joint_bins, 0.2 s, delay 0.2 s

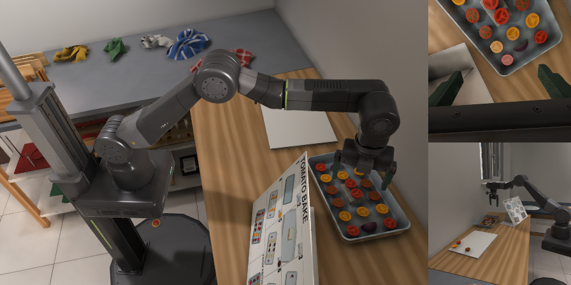R joints 5 62 28 0 90 -79, 770 -130 202, 0 0 -100, 96 -29 0, 110. Torso joints 531. Base. Camera 540 -705 938, -17 69 -71, 99 11 -13

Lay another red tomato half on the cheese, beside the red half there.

done
